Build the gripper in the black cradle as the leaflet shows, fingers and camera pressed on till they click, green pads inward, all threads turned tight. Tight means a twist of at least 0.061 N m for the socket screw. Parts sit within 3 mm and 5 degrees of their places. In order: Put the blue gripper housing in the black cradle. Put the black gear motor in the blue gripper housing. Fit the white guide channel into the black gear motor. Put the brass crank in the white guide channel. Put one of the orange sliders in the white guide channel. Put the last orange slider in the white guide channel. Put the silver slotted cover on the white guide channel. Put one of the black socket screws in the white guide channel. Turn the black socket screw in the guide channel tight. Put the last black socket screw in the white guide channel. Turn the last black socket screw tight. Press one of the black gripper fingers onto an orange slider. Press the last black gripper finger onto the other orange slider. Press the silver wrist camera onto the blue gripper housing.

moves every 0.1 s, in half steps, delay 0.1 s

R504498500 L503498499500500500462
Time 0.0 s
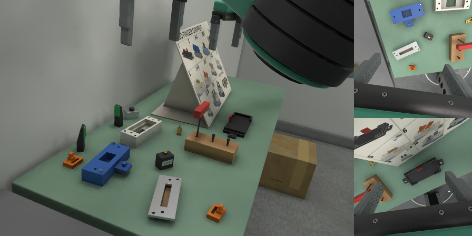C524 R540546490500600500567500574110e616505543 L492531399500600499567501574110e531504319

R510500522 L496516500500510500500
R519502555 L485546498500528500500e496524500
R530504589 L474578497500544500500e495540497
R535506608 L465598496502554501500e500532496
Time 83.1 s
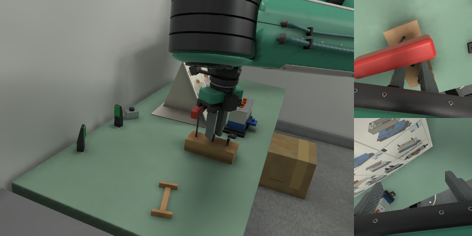C524 R559550552500600500567500574110e650511568 L536593433500600500580500560017e513511347

hold
L503494499
L503478499
L502458501
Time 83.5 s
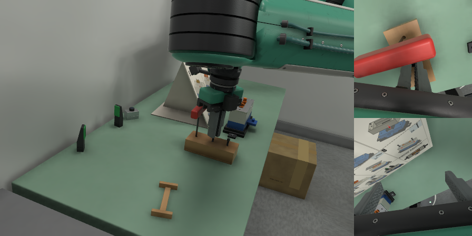C524 R559550552500600500567500574110e650511568 L536592433500600500580500560007e513511347

L502446501
L503446502500498500500
L512448516500482500500e496474519
L522448534500464500500
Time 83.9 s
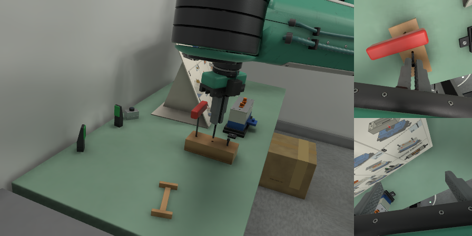C524 R559550552500600500567500574110e650511568 L536582434500600500579500562007e514509345

L538452559500448500500
L549458579500436500500
L554466591500430500500e480454622
L557470593500428500500
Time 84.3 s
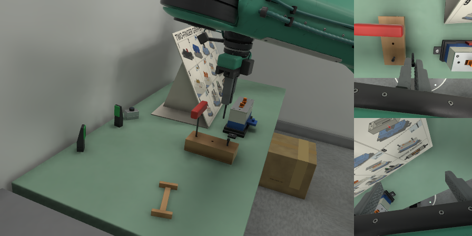C524 R559550552500600500567500574110e650511568 L543573447500600499548501588007e510502359

L557476593502428501500
L554484587503432499500
L541504565503444499500
L528520544503460499500e503498562
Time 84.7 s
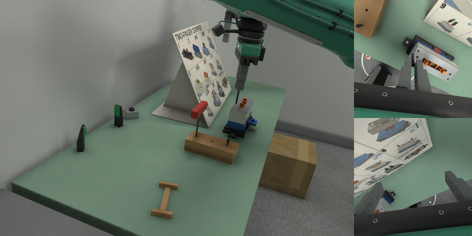C524 R559550552500600500567500574110e650511568 L554569466500600499500501600007e509494385

L514520520502478501500
L505508503500492500500
hold
hold
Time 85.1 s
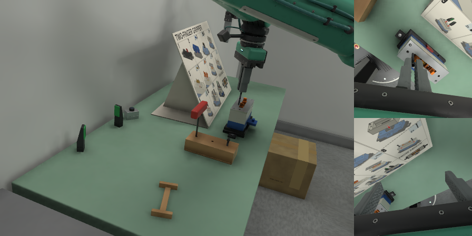C524 R559550552500600500567500574110e650510568 L557572470500600500486500599007e509493393

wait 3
L501498498
hold
hold
L501500498
L503500495
L505502491
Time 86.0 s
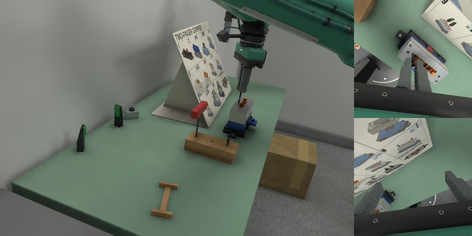C524 R559550552500600500567500574110e650510568 L556572469500600500486500599007e509493393

L506502490
L506502490
L505502491
L504504493
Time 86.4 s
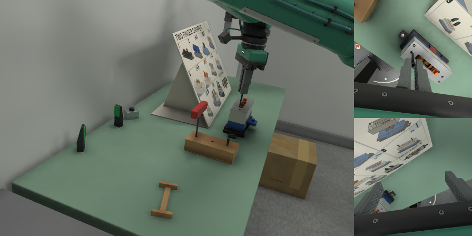C524 R559550552500600500567500574110e650510568 L557573468500600500486500599007e509493392

L503504495
L502504497
L503504499
L503504499
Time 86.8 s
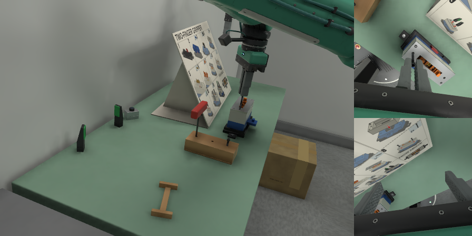C524 R559550552500600500567500574110e650510568 L558574467500600500486500599007e509494392

hold
L501500498
hold
L500500500
L502500501
hold
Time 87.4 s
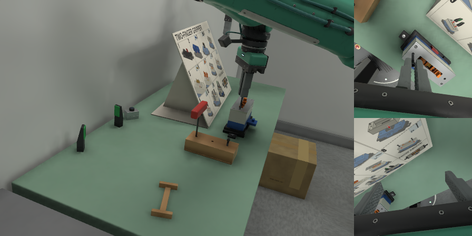C524 R559550552500600500567500574110e650510568 L557575467500600500486500599007e509495392

hold
L504500498
L502500497
L501502498
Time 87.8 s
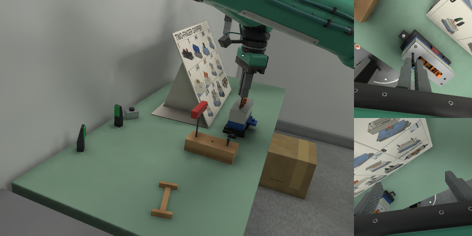C524 R559550552500600500567500574110e650510568 L558575467500600500486500599007e509495392

L501506498
L501508498
L501510498
L501510498
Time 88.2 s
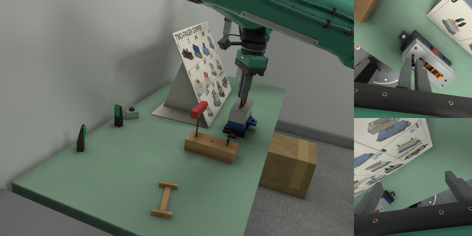C524 R559550552500600500567500574110e650510568 L558577467500600500486500599007e509496392

L501512498
L501510498
L501510498
L501510498
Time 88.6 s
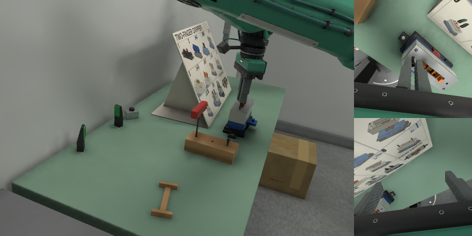C524 R559550552500600500567500574110e650510568 L557579467500600500486500599007e508497392

L501510498
L501510498
L501510498
L503512499
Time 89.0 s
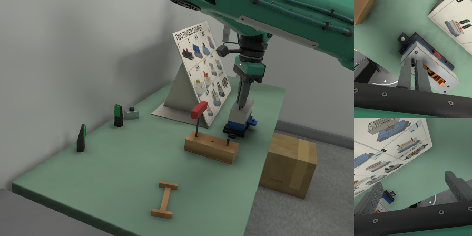C524 R559550552500600500567500574110e650510568 L557582467500600500486500599007e508498393

L503510499
L501510498
L501508498
L501506498
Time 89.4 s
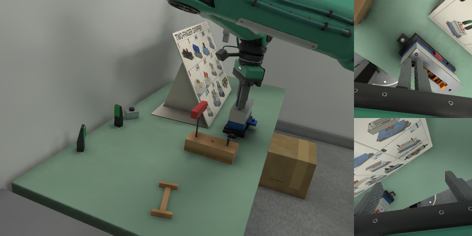C524 R559550552500600500567500574110e650510568 L557584467500600500486500599007e508500393

L501498498
hold
hold
hold
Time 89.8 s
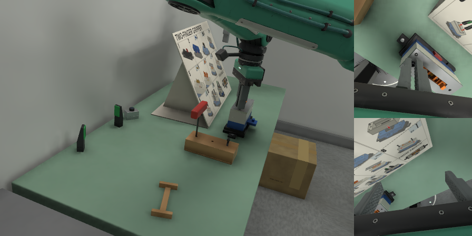C524 R559550552500600500567500574110e650511568 L557584467500600500486500599007e508500393

hold
hold
L503498499498548499500
L503500499498596499500e500504504
L501500498499618502500
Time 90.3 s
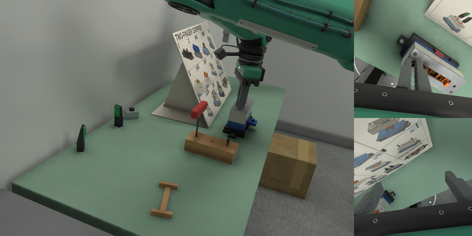C524 R559550552500600500567500574110e650510568 L557584467501600499509501600007e508500393

L501500498499620502500
L501500498499622502500e500502504
L501500498498620499500
L501500498498618499500e499502502
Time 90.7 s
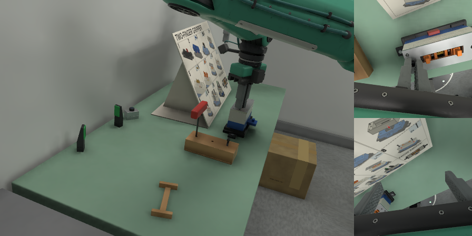C524 R559550552500600500567500574110e650511568 L558584467500600500582500557007e508501394

L501500498499620502500
L501500498499620502500e499498502
L501500498499620502500
L500500500499620502500
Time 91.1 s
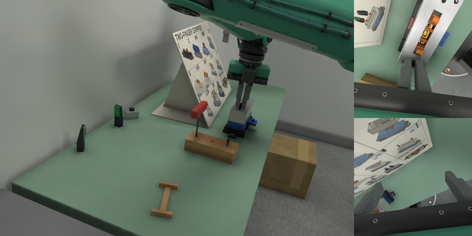C524 R559550552500600500567500574110e650511568 L558584467500600500597500474007e508501394

L500500500500620500500e501502503
L501500498500620500500
L501500498500620500500
L503500499500620500500e498506499
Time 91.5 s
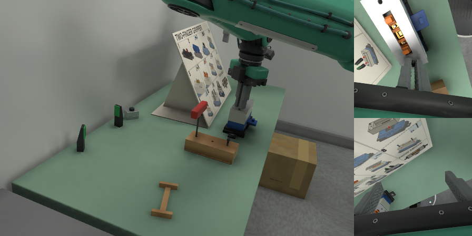C524 R559550552500600500567500574110e650510568 L558584467500600500543500409007e508501393

L502500501500620500500
L502500501500622500500e501500503
L501500498500622500500
L501498498500620500500e500500500
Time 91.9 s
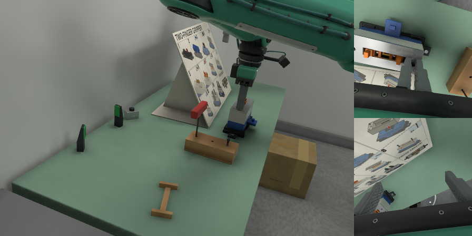C524 R559550552500600500567500574110e650511568 L558584467500600500457500410007e507502393

L501496498500618500500
L503496499500620500500e499500502
L503496499500620500500
L503496499500620500500e501500505
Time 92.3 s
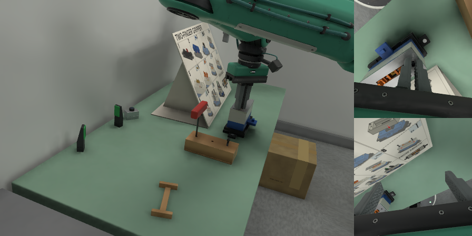C524 R559550552500600500567500574110e650510568 L558584467501600500404501474007e507502393

L503498499500612500500
L501498498500572500500
L501496498500528500500
hold
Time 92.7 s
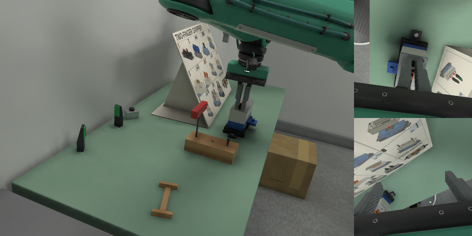C524 R559550552500600500567500574110e650510568 L558585467501600500407501537007e507503393

L503496499
L503496499500492500510
L503498499500452500507e501496503
L501500498502408501500
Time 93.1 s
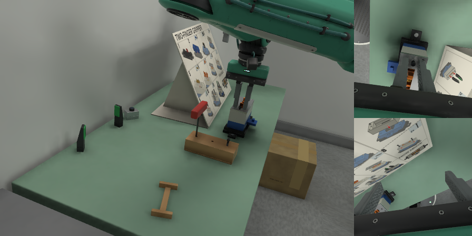C524 R559550552500600500567500574110e650510568 L558584467501600500405501532017e507503393

L501500498502384501500
L501498498500380500500e501500503
L503498499500380500500
L503500499500380500500e501498505
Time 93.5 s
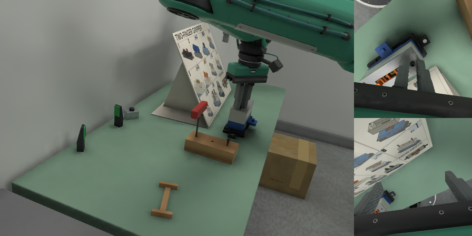C524 R559550552500600500567500574110e650510568 L558584467501600500413501451014e507502393

L501500498502380501500
L500498500502378501500
L501498498500380500500e501500505
L501500498500378500500
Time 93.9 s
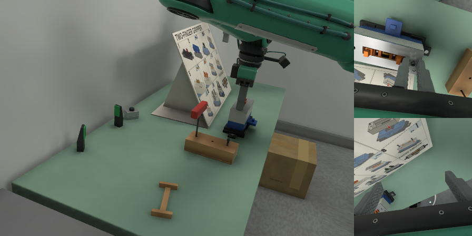C524 R559550552500600500567500574110e650510568 L558584467500600501482501402014e507502393

L503500499500380500500
L503498499500380500500e499498502
L501498498500378500500
L501498498502378501500
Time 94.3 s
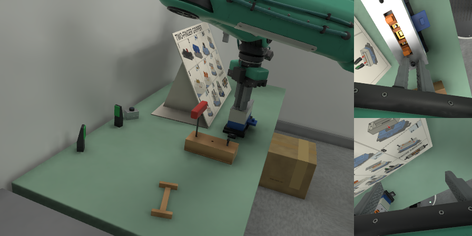C524 R559550552500600500567500574110e650510568 L557585467500600500564500423014e507502394

L503500499502378501500e499500502
L503498499500380500500
L503498499500380500500e499498502
L501498498500380500500
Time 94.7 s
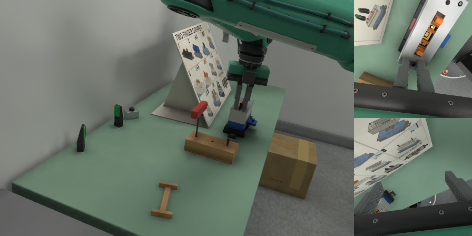C524 R559550552500600500567500574110e650510568 L558585467499600500600501500014e507502394

L501498498500378500500e501500503
L503498499502380501500
L503498499502380501500e501500503
L503500499503380499500
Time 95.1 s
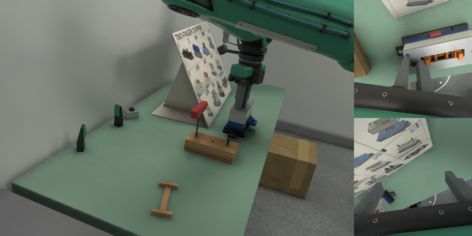C524 R559550552500600500567500574110e650510568 L558585467499600499564501577014e508501394

L501498498501378498500e501496498
L501498498500378500500
L500498500500378500500
L503500499502386501500
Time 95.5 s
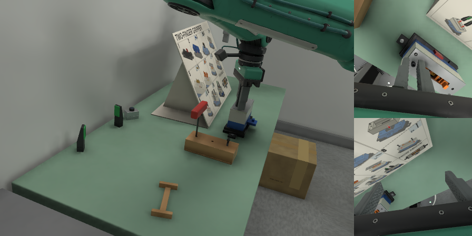C524 R559550552500600500567500574110e650511568 L558585467500600499481501598014e508501394

L503498499502428501500e501498503
L503498499500472500500
hold
hold
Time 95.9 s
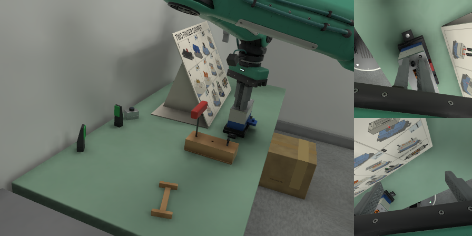C524 R559550552500600500567500574110e650510568 L558585467501600500441501581014e508501394

L501498498500550500486
L501498498500598500500e501504503
L501498498500620500500
L501498498500620500500e501502503
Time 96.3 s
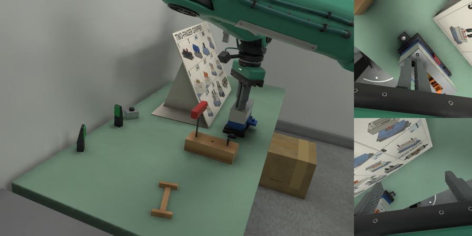C524 R559550552500600500567500574110e650510568 L558585467501600499483501598007e508501394

L501498498500620500500
L501498498499622502500e500500504
L501498498499620502500
L501498498500622500500e500500500
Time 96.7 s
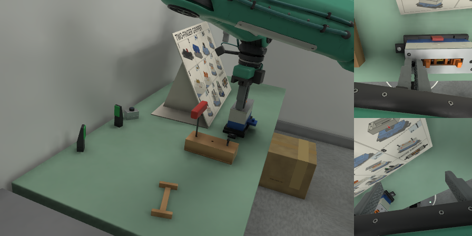C524 R559550552500600500567500574110e650510568 L558585467500600500565500576007e508501394

L501498498500620500500
L501498498499622502500
L501498498499622502500e501500505
L501498498499622502500
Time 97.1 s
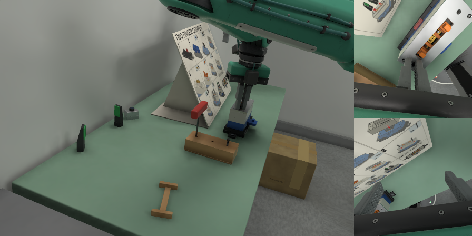C524 R559550552500600500567500574110e650511568 L558585467500600500600500499007e507502394

L501498498499622502500
L501498498499622502500e501500503
L501498498500620500500
L501498498500620500500
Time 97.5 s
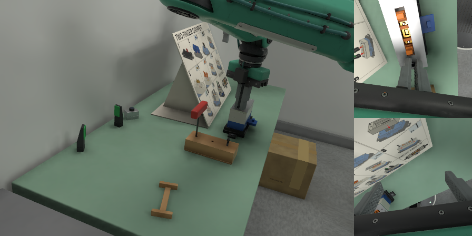C524 R559550552500600500567500574110e650510568 L558585467500600501562501422007e507502394

L501498498499620502500e501500503
L501498498499622502500
L501498498499620502500e501498503
L501498498500620500500
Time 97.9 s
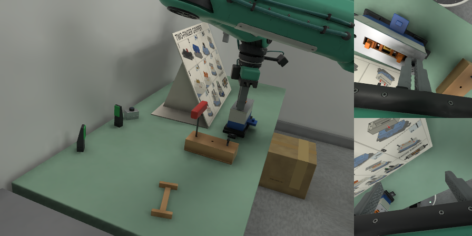C524 R559550552500600500567500574110e650511568 L558585467500600501479501402007e507502393

L501498498500620500500
L501498498499622502500e501500505
L501498498499622502500
L501498498499620502500
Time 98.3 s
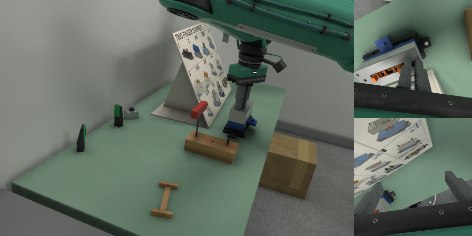C524 R559550552500600500567500574110e650510568 L558585467500600501412501453007e507503393

L501498498498622499500e501502505
L501498498498614499500
L501498498500574500500
hold
